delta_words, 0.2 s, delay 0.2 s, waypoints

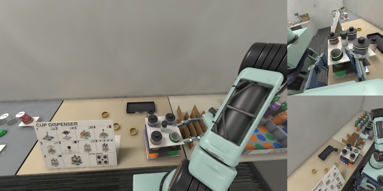R 215 555 292, -89 43 -11, -13 -1 99, 76. Base. Camera 773, 0 69 72, 100 0 0

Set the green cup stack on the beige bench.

R left 20 down 14 near 3 tipaway 0 B500500500
